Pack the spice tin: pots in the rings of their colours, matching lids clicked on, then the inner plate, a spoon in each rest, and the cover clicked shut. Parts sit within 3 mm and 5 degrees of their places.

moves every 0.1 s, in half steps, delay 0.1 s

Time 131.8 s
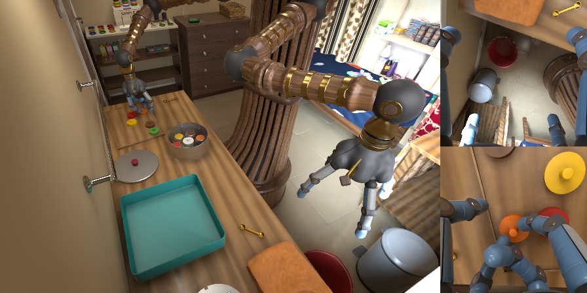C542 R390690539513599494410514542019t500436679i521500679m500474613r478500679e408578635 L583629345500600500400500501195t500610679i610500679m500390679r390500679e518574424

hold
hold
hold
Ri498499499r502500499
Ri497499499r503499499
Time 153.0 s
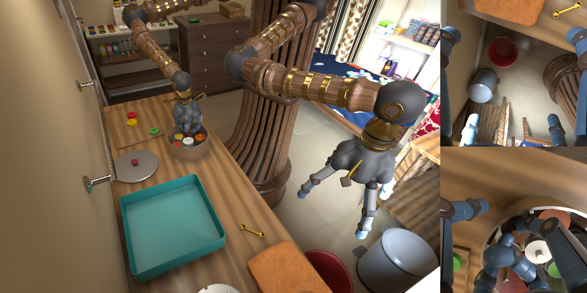C542 R465684482503599515495515401019t500436679i518501680m500474613r487501679e405574549 L584629344500600500400500501195t500610679i610500679m500390679r390500679e518574424

R500466502i505499503r491499503
R498450504i501500501r493499502e492468503
R491442507i499500498r495499499
R475446511500494500500i500500498r497499499
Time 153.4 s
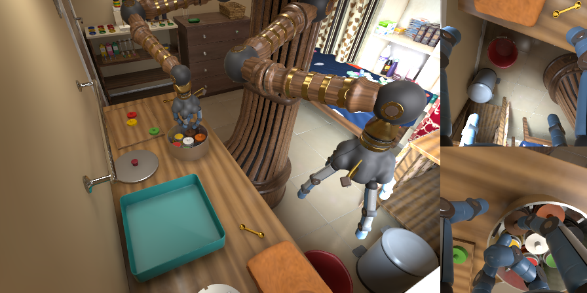C542 R464674482503599514495514401019t500436679i521500682m500474613r480501681e404568551 L584629344500600500400500501195t500610679i610500679m500390679r390500679e518574424

R456460517500490500500r498499498
R435476525500484500500i501500499
R416488533500480500500e480472554
R406494536502480500500i500500499e482474554
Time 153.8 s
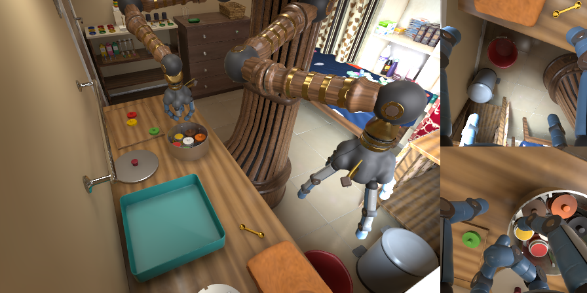C542 R450668487501599514506514401019t500436679i522500680m500474613r478500679e399561561 L584629344500600500400500501195t500610679i610500679m500390679r390500679e518574424

R406498536502478500500e484476555
R406504536500478500500e486480557
R406504536500478502500
R406506536500478502500
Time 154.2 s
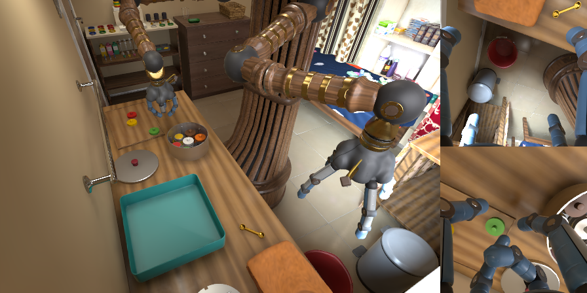C542 R429669495499599515523514404019t500436679i522500679m500474613r478500679e396556574 L584629344500600500400500501195t500610679i610500679m500390679r390500679e518574424

R406506536500478502500e493488550
R406508536500478502500e496490540
R408510534500478502500e498496538
R408512534500480502500e498500538
